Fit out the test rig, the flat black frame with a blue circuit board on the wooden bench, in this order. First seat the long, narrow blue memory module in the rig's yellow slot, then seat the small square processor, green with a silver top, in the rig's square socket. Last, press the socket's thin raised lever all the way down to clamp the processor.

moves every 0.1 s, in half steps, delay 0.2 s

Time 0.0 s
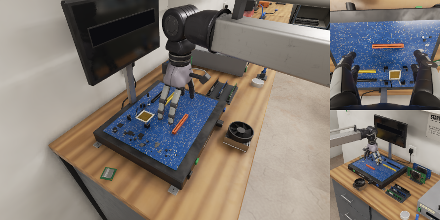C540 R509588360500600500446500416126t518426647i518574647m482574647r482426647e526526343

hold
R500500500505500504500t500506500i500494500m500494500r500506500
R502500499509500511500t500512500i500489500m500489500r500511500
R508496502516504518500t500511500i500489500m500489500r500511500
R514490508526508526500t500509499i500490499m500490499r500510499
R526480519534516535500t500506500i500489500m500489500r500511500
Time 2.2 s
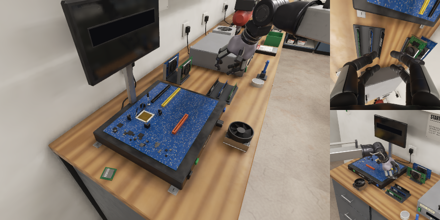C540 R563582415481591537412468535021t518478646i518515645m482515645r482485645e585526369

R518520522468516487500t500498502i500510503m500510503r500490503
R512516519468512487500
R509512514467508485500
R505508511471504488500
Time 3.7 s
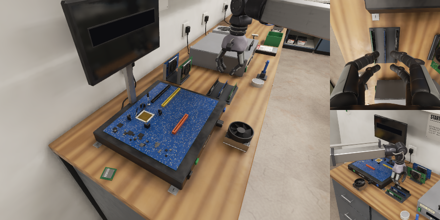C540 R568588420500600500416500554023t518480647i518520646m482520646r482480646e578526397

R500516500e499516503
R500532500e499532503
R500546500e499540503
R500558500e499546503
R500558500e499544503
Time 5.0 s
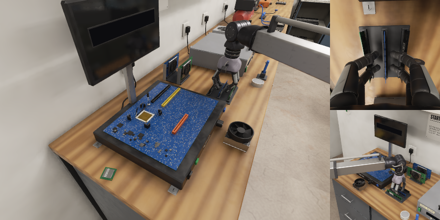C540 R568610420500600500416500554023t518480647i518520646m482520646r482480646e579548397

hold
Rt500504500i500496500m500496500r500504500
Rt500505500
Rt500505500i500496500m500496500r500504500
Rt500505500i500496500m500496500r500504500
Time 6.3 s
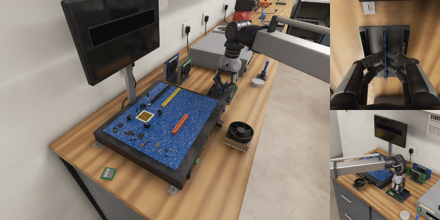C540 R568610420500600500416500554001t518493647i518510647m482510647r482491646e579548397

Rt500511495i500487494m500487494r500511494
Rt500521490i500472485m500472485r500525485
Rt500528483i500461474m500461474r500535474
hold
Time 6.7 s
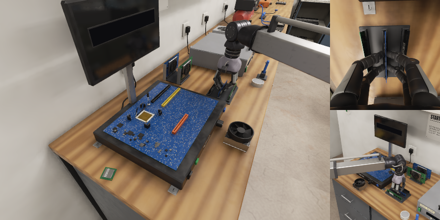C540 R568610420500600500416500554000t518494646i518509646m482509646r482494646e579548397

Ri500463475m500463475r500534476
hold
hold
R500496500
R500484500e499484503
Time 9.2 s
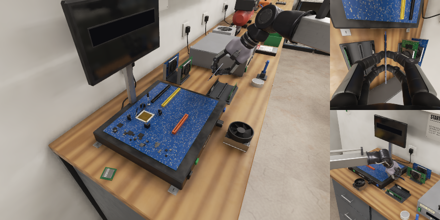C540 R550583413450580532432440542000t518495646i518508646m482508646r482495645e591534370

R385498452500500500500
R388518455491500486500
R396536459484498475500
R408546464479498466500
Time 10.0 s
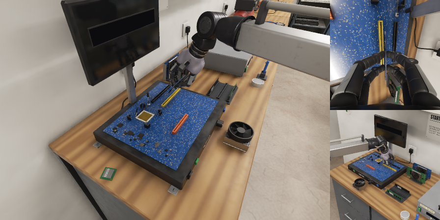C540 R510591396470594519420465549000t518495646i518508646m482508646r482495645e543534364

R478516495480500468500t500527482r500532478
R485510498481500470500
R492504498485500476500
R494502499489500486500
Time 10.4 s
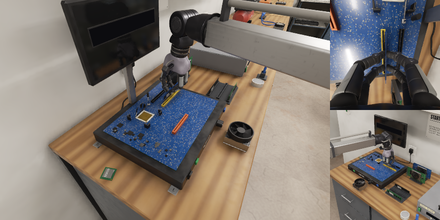C540 R506595394493600505415491553000t518495646i518509646m482508646r482495645e526534372

hold
R500500500498500497500
hold
hold
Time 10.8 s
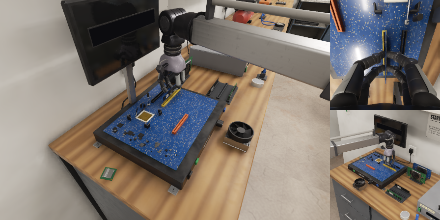C540 R506595394500600500415500553000t518495646i518509646m482508646r482495645e522534375

hold
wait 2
R499500503502498499500
R500500504502498496500
R500500504
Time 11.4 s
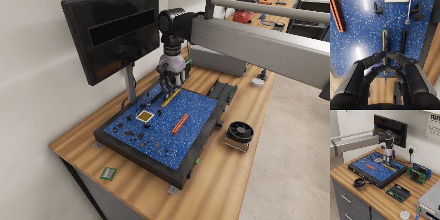C540 R506595394501600500415500552000t518495646i518509646m482508646r482495645e521534375

hold
hold
hold
R502500499501500502500
R502500499502500503500
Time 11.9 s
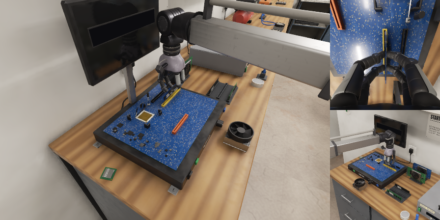C540 R506595395502600501415501552000t518495646i518509646m482508646r482495645e521534375

hold
hold
R500500500i500463474m500464476r500532479
hold
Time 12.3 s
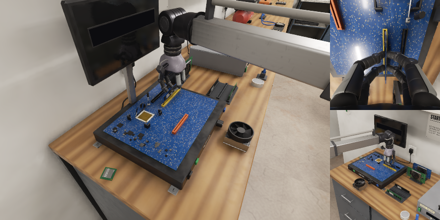C540 R506595395500600502415499552000t518495646i518509646m482508646r482494645e522534374

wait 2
R500502500
R500504500
R500506500
R500506500
R500508500
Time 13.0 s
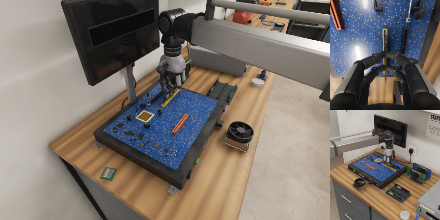C540 R506596395501600502415499552000t518495646i518509646m482508646r482494645e522534374

R500508500
R500510500
R500510500
R500510500
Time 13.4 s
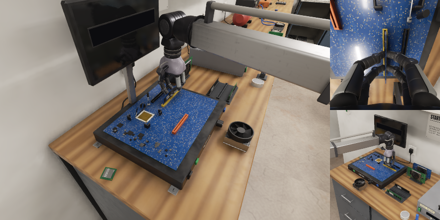C540 R506598395501600502415500552000t518495646i518509646m482508646r482494645e522536374

R500508500
R500508500
R500508500
R500508500
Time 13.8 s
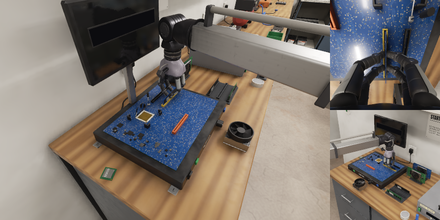C540 R506600395500600502415499552000t518496645i518508646m482508646r482495645e522538375

R498500501r500531480e500498500
Rt500525484i500463476m500464475r500534476
hold
hold
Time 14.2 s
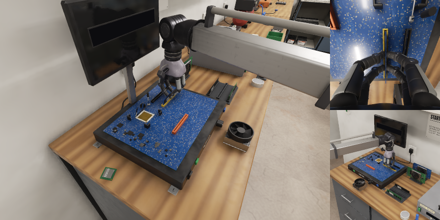C540 R506599395500600501415499552000t519496645i518509646m482508646r482495645e522538375

hold
Rt500514493i500480490m500480490r500519490
Rt500501500i500499500m500499500r500501500
Rt500499500i500501500m500501500r500499500
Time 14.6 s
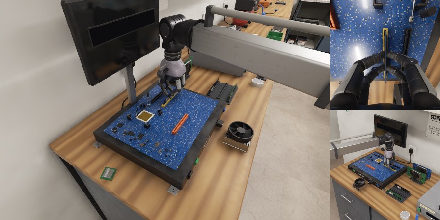C540 R506599395500600501415499552000t519495646i518509646m482508646r482494646e522538375

Rt500499500i500501500m500501500r500499500
Rt500498499i500501499m500501499r500499499
Rt500498500i500502500m500502500r500498500
Rt500491500i500508500m500508500r500491500
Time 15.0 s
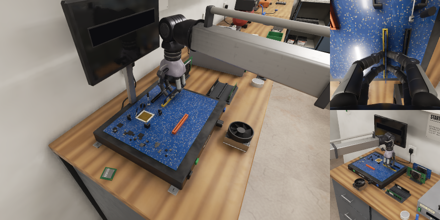C540 R506600395500600502415499552002t519493646i518511646m482510646r482492646e522538375

Rt500491500r500490500
Rt500493500i500504500m500504500r500493500
Rm500501500
Rt500499501r500500501
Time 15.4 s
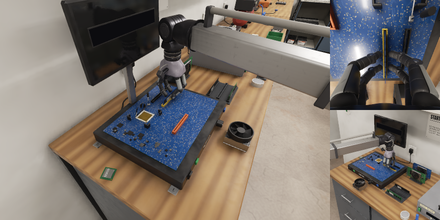C540 R506600395500600502415499552018t519484646i518518646m482517646r482483646e522538375

Rr500500501
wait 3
R500490500e500490500
R500476500e500476500
R500466500e500466500
R500466500e500468500
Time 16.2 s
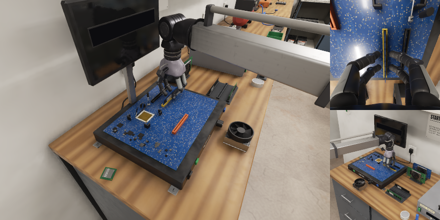C540 R506597395501600502415500552019t519483647i518517646m482517646r482483647e522536375

R500480500e500480500
hold
hold
Rt500499500i500501501m500501501r500499500
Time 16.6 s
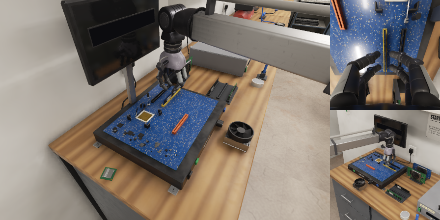C540 R506593395500600502415499552019t519483647i518517646m482517646r482483647e522531375

Rt500489503i500511503m500511503r500489503
Rt500474505i500530505m500530505r500469505
Rt500456502i500543502m500547501r500453501
Rt500455497i500544497m500545497r500455497
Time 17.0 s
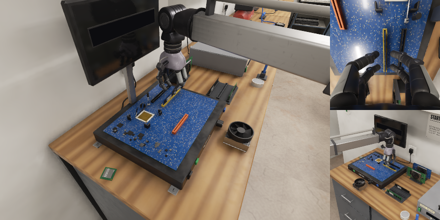C540 R506593395501600502415499552041t519471650i518529650m482528650r482472650e522531375

Rt500471495i500531495m500530495r500470495
Rt500486496i500516496
hold
hold
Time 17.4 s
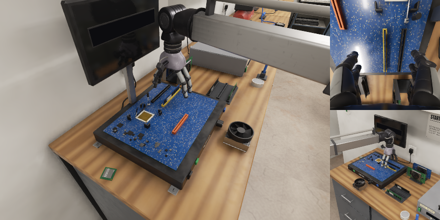C540 R506593395501600502415499552126t519428647i518572647m482572647r482427647e522531375

hold
R499500498506500506500
R500498496515500512500
R498494489522504519500
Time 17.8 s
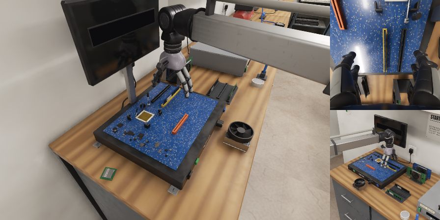C540 R506593395498600505415496552126t519426647i518574647m482573647r482426647e523531374

R492486484529510527500
R483476473532516536500
R474466459533522541500
R463458445526530545500
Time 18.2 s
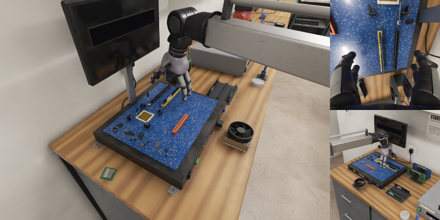C540 R503590392481595524422471555126t519426647i518574647m482574647r482426647e531531358

R453454433518536550500
R445458428503540550500
R439466423492540548500
R432476415481542545500
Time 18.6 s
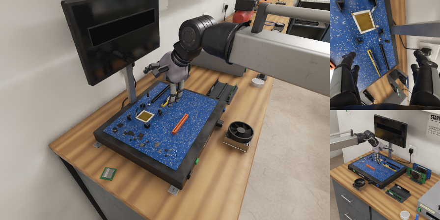C540 R493581379459580543453441566126t519426647i518574647m482574647r482426647e536531334

R432486415472542539500
R429494415466542536500
R428498413462542534500
R428500413461542532500
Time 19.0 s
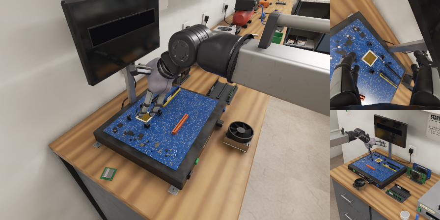C540 R478577361450574544496447585126t519426647i518574647m482574647r482426647e528531317

R428500413460542530500
R428502413459542528500
R429506415458542524500
R432514420457540515500
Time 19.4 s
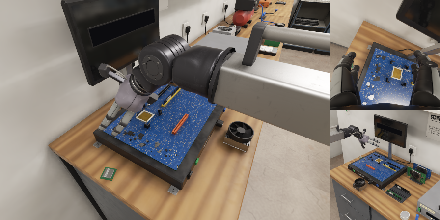C540 R462577341446575539533477591126t519426647i518574647m482574647r482426647e516531303

R436522425457538506500
R444528438458534498500
R453530449464530492500
R460530456468526487500
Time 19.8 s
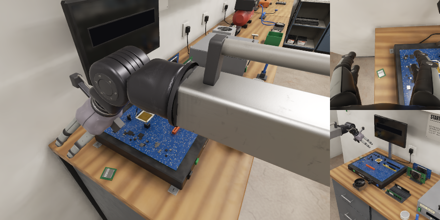C540 R448582325451582530559507580126t519426647i518574647m482574647r482426647e500531295

R468528464472522482500
R472526471474518478500
R475524476478516476500
R478520481481514474500
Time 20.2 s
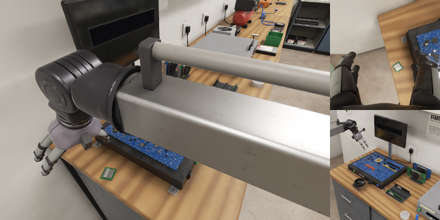C540 R441588317466592518574514566126t519426647i518574647m482574647r482426647e484531294

R482518483482512471500
R485514488481510470500
R489510493483506470500
R493504497488504477500
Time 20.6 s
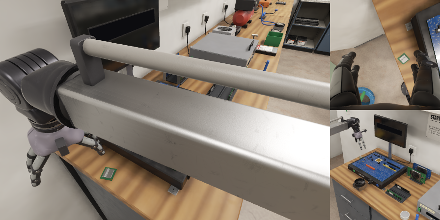C540 R438592312487599507582507557126t519426647i518574647m482574647r482426647e468531297

R497500499492502484500
R500500500
hold
hold
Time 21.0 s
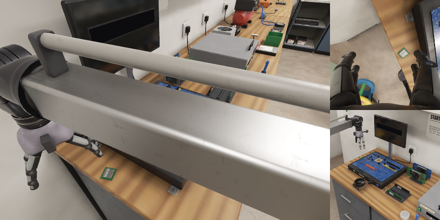C540 R437593312500600501583500555126t519426647i518574647m482574647r482426647e460531300

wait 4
R500508500e498508501
R500524500e498524501
R500542500e498538501
R500554500e498544501
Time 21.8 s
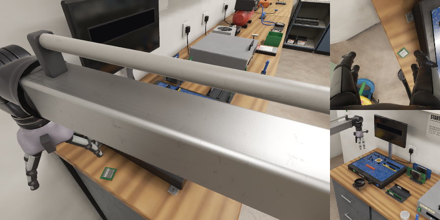C540 R437594312500600501583500555126t519426647i518574647m482574647r482426647e460534300

R500556500e498544501
R500556500e498544501
R500558500e498544501
R500554500e498544501
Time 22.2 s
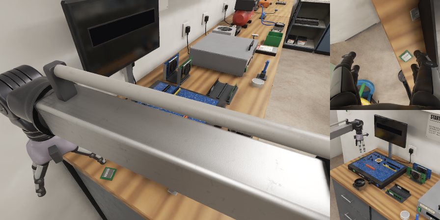C540 R437604312500600501583500555126t519426647i518574647m482574647r482426647e460544300

R500542500e498542501
R500524500e498526501
hold
R500498500
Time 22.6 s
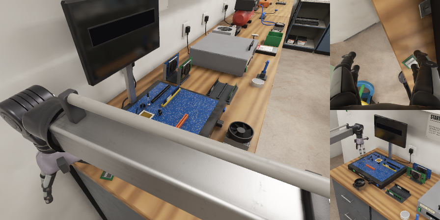C540 R437613312500600501583500555126t519426647i518574647m482574647r482426647e460552300

hold
hold
hold
R500502500
R500504500
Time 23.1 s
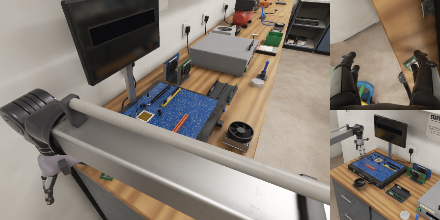C540 R437613312500600501583500555126t519426647i518574647m482574647r482426647e460552300

R500506500
R500508500
R500508500
R500508500
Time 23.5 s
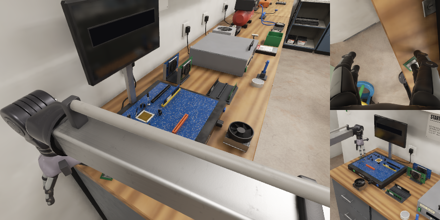C540 R437615312500600501583500555126t519426647i518574647m482574646r482426647e460553300

R500500500e503498501
hold
Rm500497501
Rm500497501
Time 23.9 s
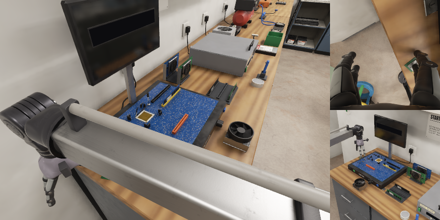C540 R437615312501600501583499555126t519426647i518574647m482576646r482426647e459553300

hold
R498500501m500497501
hold
Rm500496502
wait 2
R498502497
R495502492498500501500
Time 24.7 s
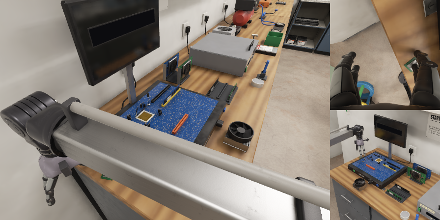C540 R437615312500600501583499555126t519426647i518574647m482575646r482426647e459553300

R494500490m500495502
R495500492
hold
Rm500494502
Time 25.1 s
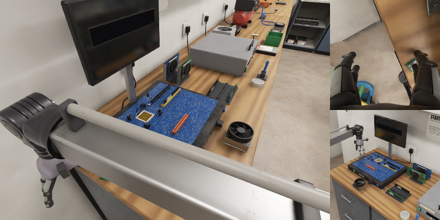C540 R436615310501600500583499555126t519426647i518574647m482575646r482426647e459553299

hold
hold
hold
R497502499499500503500
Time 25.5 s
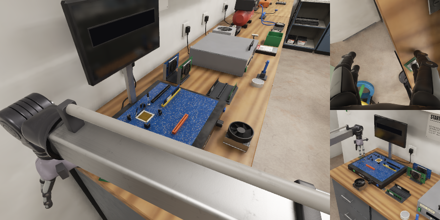C540 R436615310501600500583499555126t519426647i518574647m482574647r482426647e459553299

R497496499
R499484498e504482502
R500466500m500495502e504468502
R500452500m500501500e502456503
R500450500m500503499e501454502
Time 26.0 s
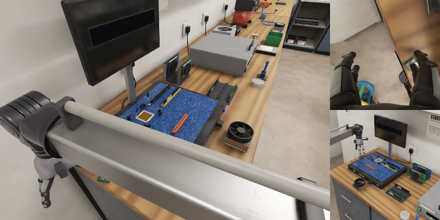C540 R436611310500600500583500555126t519426647i518574647m482570648r482426647e459550299

R500458500m500504499e501456502
R500472500m500503499e501472502
R500488500
R500500500
